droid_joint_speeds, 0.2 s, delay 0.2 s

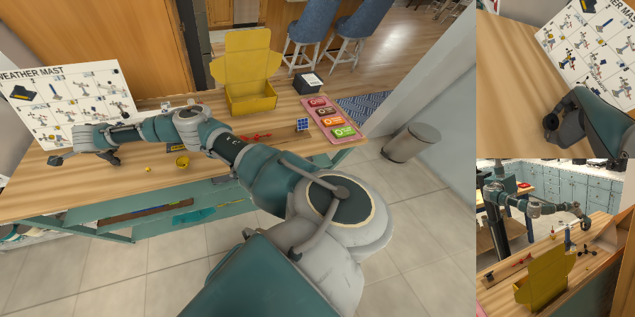R joints 75 5 -88 54 45 -60 61, 718 68 18, 0 0 -100, 100 0 0, 20, tips 15 16 124, 16 58 126, 6 44 70, -10 40 62, -21 40 56. Torso joints 719. Base. Head -44 56. Camera 107 -50 559, 40 -39 -83, -69 -73 0

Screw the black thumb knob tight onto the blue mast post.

[0.24, 0.33, 0.02, 0.65, 0.17, -0.26, 0.01, 0.95, 0.000, 0.000, 0.000, 0.000, 0.000, 0.000, 0.000, 0.001, -0.011, 0.000, 0.000, -0.008, -0.002, -0.001, -0.005, 0.000, 0.000, 0.000, 0.00, 0.00, 0.00]
